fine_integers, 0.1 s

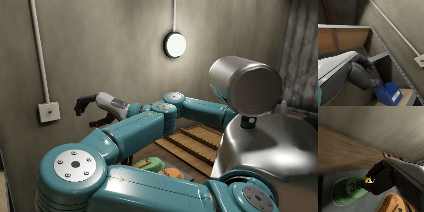R 535 -125 73, 0 0 -100, 25 -97 0, 15, tips 18 30 124, 24 60 125, 6 60 125. L 505 124 393, 83 5 -55, -52 -25 -81, 31, tips 15 -24 125, 24 -70 125, 6 -70 125. Base. Camera 101 594 614, 35 -89 -30, -93 -37 0
53493,-12475,7301,31137,3935,-14,1507,1843,3009,12377,2381,6046,12516,600,5985,12484,50535,12426,39264,-18652,14010,-9576,3128,1535,-2378,12450,2381,-6995,12544,645,-7018,12499,0,0,0

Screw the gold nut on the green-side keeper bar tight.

53628,-12432,7302,31083,4342,-13,142,1838,3206,12327,2332,5947,12467,600,5887,12435,50583,12460,39234,-18655,14012,-9573,3173,1546,-2343,12456,2386,-7016,12548,642,-7052,12512,-14,3,-3
